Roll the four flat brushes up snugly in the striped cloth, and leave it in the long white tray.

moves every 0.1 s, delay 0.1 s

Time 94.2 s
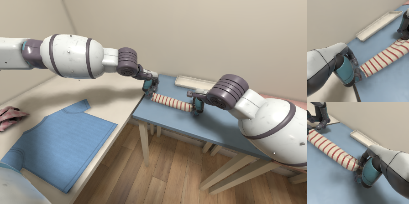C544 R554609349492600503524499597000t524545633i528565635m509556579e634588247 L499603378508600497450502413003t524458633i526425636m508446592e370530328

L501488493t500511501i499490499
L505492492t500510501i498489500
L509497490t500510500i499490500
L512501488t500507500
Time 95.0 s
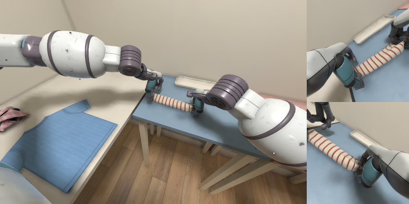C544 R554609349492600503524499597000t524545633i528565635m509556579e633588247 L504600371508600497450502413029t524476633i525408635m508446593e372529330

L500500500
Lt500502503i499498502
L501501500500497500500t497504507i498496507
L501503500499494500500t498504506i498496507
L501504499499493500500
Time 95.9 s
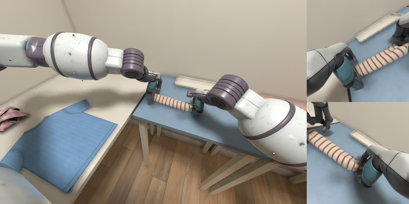C544 R554609349492600503524499597000t524545633i528565635m509556579e634588247 L504602371508600497459501409036t522480640i523403643m508446593e375529332

L500513500i501504493
L500509501t500499500i500502500
L500506500t500495499i500505500m500500497
L500505500t500500499i500501499m501500500
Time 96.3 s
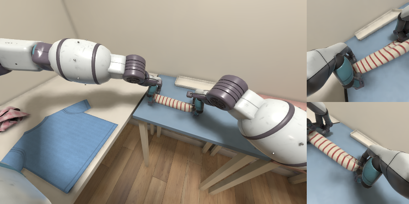C544 R554610349492600503524499597000t524545633i528565635m509556579e634588247 L504607371508600497460501408029t524476634i524407636m508446593e376532332

L500506499t500499501i500503498m500500499
L500508500t500496500i501505497m500500497
L500510500t501492498i502508497
L500507500t501495497i501505498m500500496
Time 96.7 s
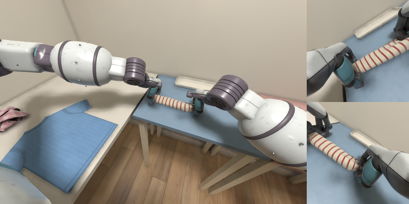C544 R554609349492600503524499597000t524545633i528565635m509556579e634588247 L504610371507600497460500408025t524474635i525411636m509445591e376532333

L500504500t500497498i500502500m500500496
Lm500500496
Lt500500501i500499501m500500496
Li500500501
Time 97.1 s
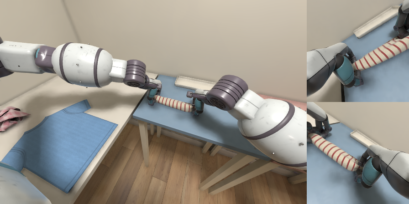C544 R554609350492600503524499597000t524545633i528565635m509556579e634588247 L504611371508600497460501408017t524468632i526417633m509445586e376533333

Lt500498500i500502500m500500501
Lt501492498i501507498m500500501
Lt501486496i502513496m500500499
L500501501t502484495i503515495m500500497
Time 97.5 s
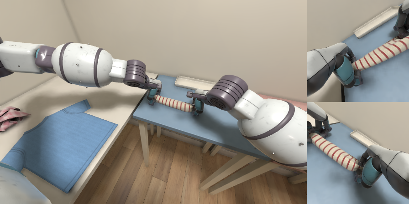C544 R554609350492600503524499597000t524545633i528565635m509556579e634588247 L504611371508600497460501408014t524466632i526419633m509445585e376533333

Lt501487496i502512496m500500496
L500499500t501490497i501508498
Lt501492498i501507499m500499497
Lt500491497i501509498
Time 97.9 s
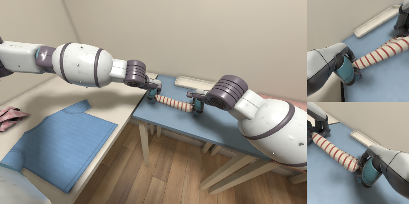C544 R554609349492600503524499597000t524545633i528565635m509556579e634588247 L504611371508600497460501408000t526453629i528431630m509445581e376533333

Lt501489497i502511497
Lt501488496i502512496
Lt501487495i502512495
Lt501486494i502513494
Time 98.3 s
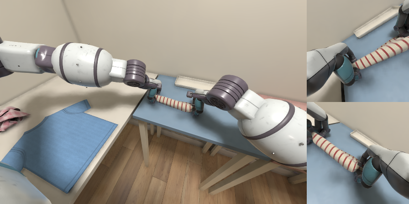C544 R554609349492600503524499597000t524545633i528565635m509556579e634588247 L504611371508600497460501408000t525452631i528431633m509444579e376533333

Li503514493
Lt502486493
hold
Li503514493
L500501500
L500498500
R500497500 L500494500
R501491501 L500489500t502485492
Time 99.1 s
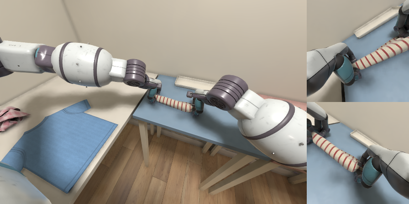C544 R554609349492600503524499597000t524545633i528565635m509556579e634588247 L504610371508600497460501408000t525452632i528432633m509444579e376533333

R501483501 L500482500
R501474502 L500474500i503514492
R501466503 L501467501e498490498
R502463504 L501463502e498490498
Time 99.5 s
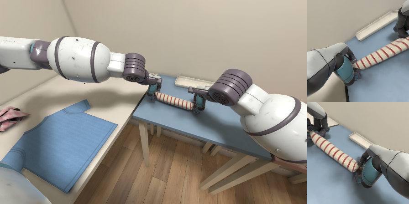C544 R554603350492600503524499597000t524545633i528565635m509556579e634586249 L504603371508600497460501408000t525452632i528432634m509444579e375530332

R501467504 L501467502499500500500
R501479503 L501478502
R500493501
L500500500
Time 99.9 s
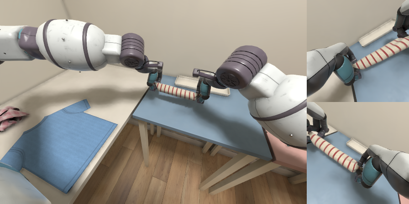C544 R554590351492600503524499597000t524545633i528565635m509556579e634579253 L504590371508600497460500408000t525452632i528432634m509444579e375525331

hold
hold
hold
hold
R503500500 L503500499
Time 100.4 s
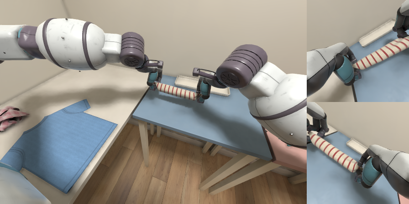C544 R554589351492600503524499597000t524545633i528565635m509556579e634579254 L504590371508600497460500408000t525452632i528432634m509444579e375525331

R517501498501500500500e510497486 L516501497501499500500
R532502496e518496474 L532501494
R542502494501499500500e521496468 L541502492502499500500
R543502494501499500500e520497467 L543501492
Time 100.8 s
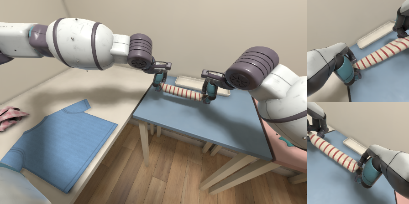C544 R563590350493600504524498597000t524545633i528565635m509556579e638578249 L513590370508600498461501408000t525452632i528432634m509444579e381524335

R541501495502499500500e518497467 L540502493501499499500
R539501497502499500500e515496469 L538501496502499499500
R535503503502499500500 L534504502502499499500
R529505511502499499500 L529505510503499499500
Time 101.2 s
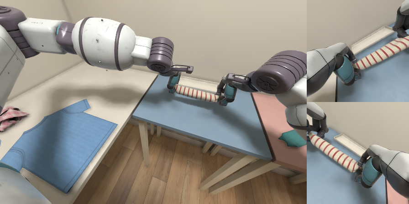C544 R580591349493600506522496597000t524545633i528565635m509556579e645577236 L529591368509600500463503407000t525452632i528432634m509444579e397522344

R522508520503500499500 L521508520503499498500e519507508
R516509527503500499500 L515509527503500498500e514510506
R512510531503500499500e494504511 L512510531503500498500
R512509533504500498500e493502512 L512509533504500498500e511507504
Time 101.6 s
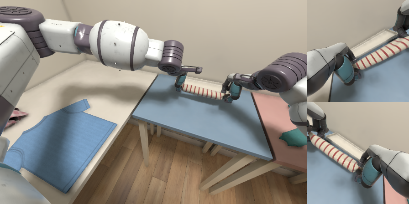C544 R588593358494599509521493597000t524545633i528565635m509556579e645577233 L538593376510599503463507407000t525452632i528432634m509444579e406522348

R513507533505501498500e492501512 L513507533504500498500e511507504
R512512531504501499500 L512511531504500499500e513511505
R512509532505500498500 L512508532505500498500
R511507532505500498500 L511507532505500497500
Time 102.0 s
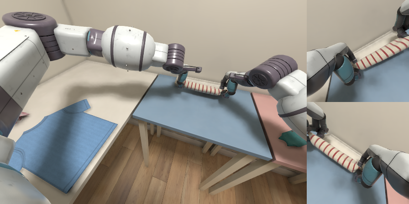C544 R594597371496599514521487597000t524545633i528565635m509556579e642579239 L543598390511599508464512408000t525452632i528432634m509444579e412526350

R511504531507500498500 L511504531506500497500
R510503529508500497500 L510504529507500497500
R511503526508500497500e494503507 L510503527508500497500
R509502525507500497500 L509503525508500497500e506511502
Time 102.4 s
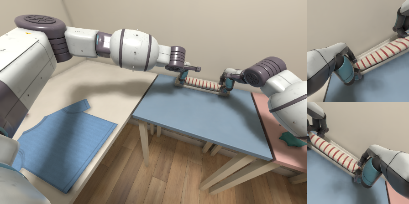C544 R598599384499598522520479596000t524545633i528565635m509556579e639581244 L548600403515598516464521409000t525452632i528432634m509444579e417528351

R508503522508501497500 L508503522507500497500
R506505518507501497500 L506505518507500497500
R504503511505500498500 L504502510
L501501503
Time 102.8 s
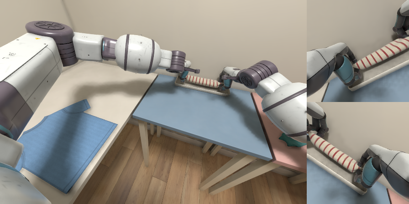C544 R602601393503595530520470593000t524545633i528565635m509556579e636583247 L551601412518595525465530411000t525452632i528432634m509444579e420532352

hold
hold
R499506500 L500506500
R500511500 L500511500
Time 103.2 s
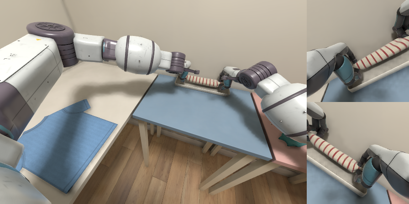C544 R602601394503595532519468593000t524545633i528565635m509556579e636583247 L551601412519595526465531412000t525452632i528432634m509444579e420533352

R500514500 L500514500
R500512500 L500512499
R499508500 L499508499
hold
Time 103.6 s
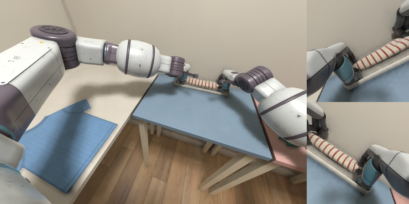C544 R602606394503595532519468593000t524545633i528565635m509556579e635586246 L551606412519595526465531412000t525452632i528432634m509444579e420535352

R500500500
hold
hold
hold
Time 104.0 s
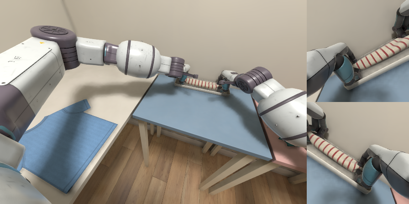C544 R602606394503595532519468593000t524545633i528565635m509556579e635586246 L551606412519595526465531412000t525452632i528432634m509444579e420535352

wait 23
L499500499
R501500499t502515493i502487492m500500503 L498500499t501488495i502511495m500500502
R503499498t501506497i500498497m500499508 L496499499t500498499i500501499m500500507
R505498497t500496500i498510500m500500510 L495498500t499509502i498490501m500503511
R506497496t500494500i498513500 L493498501t499511501i498488501m500501507
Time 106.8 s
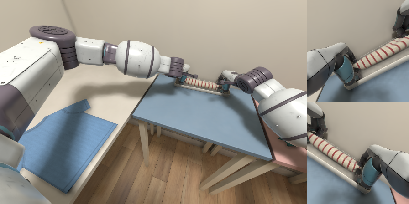C544 R602606393503595532519468593000t524545633i528565635m509555582e635586245 L550606411519595526465531412000t525452632i528432634m509445581e420535352

R506497496t500493500i498512500m500500507 L493497501t499513502i498488501
R506493496i499509500 L492493501i499495501m500500503
R508487495499500501500t500498500i499507500e507489497 L491488501499500500500t500502500m500500504
R509481492497501502500 L489483498498500501500t500499499
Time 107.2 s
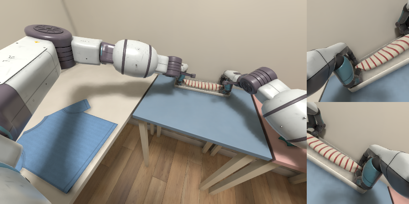C544 R604605392503595532519468593006t524539633i526577635m509555592e637586244 L547605412519595526465531412011t524465634i526420635m509446589e417534352

R508477487496501502500t500501500i499503501 L488479494497500501500t500498499i500501500m500499502e487489496
R505475479495500502500t500501500 L484475489495500502500e481486494
R503472472494500502500t500497500i500501500 L480472483494500502500t501502500i500498500
R501472467494500502500t500493501i500503500 L477471477493500503500t500506500i499495500
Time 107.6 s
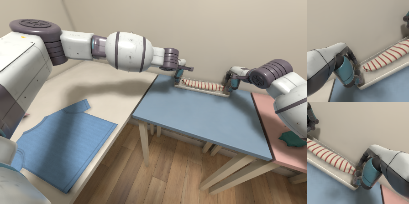C544 R607596386501596528520472594009t524539633i526581635m509555593e641580241 L542597409517596522465527410010t524464633i526420636m509446593e411530350

R500474463493500503500t500490500i499506500 L476473473493500503500t500510502i499491500
R499476461493500503500t500490500i499509500 L475476471493500503500t500510501i499491499
R499476461492500503500t500492500e514481482 L475477470493500503500e475488488
R498477460492499503500t500495500e513480482 L475477470493500503500t500503499e475490488
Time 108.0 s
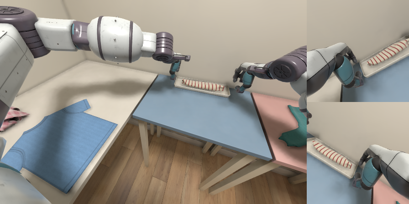C544 R607585371498598520521481596021t524530633i525587635m509555593e646574234 L532586398514598514464518408023t524472634i525412635m509446593e401522345

R498477463493499503500e511482484 L477478471493500503500
R499486476495500502500 L485486481
R500495490
L500501501
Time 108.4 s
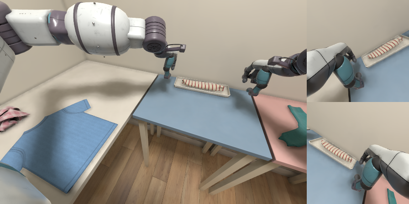C544 R607577357495599513521489597027t524525633i525591635m509555593e651568228 L523577387512599507464511407028t524475633i525409635m509446593e392519341

hold
hold
hold
hold
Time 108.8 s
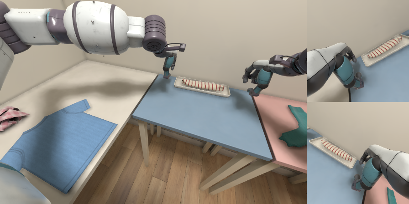C544 R606577356495599511521490597027t524525633i525591635m509555593e651567227 L523578387511599506464509407028t524475633i525409635m509446593e392518341

R500499500 L500500500
L500500500
hold
hold
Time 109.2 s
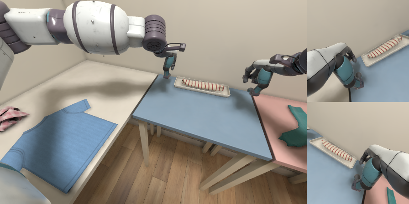C544 R606577356495599511521490597027t524525633i525591635m509555593e651567228 L523577387511599506464509407028t524475633i525409635m509446593e392518341

hold
hold
hold
hold
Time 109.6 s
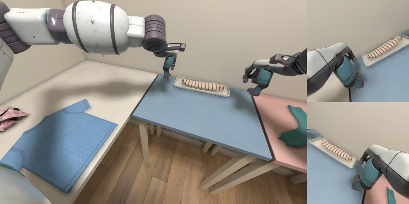C544 R606577356495599511521490597027t524525633i525591635m509555593e651567228 L523577387511599506464509407028t524475633i525409635m509446593e392518341

hold
hold
hold
hold
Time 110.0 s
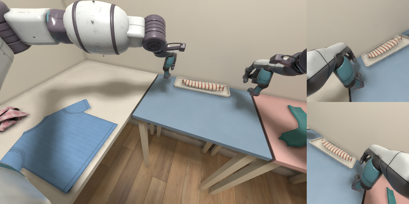C544 R606577356495599511521490597027t524525633i525591635m509555593e651567228 L523577387511599506464509407028t524475633i525409635m509446593e392518341

done
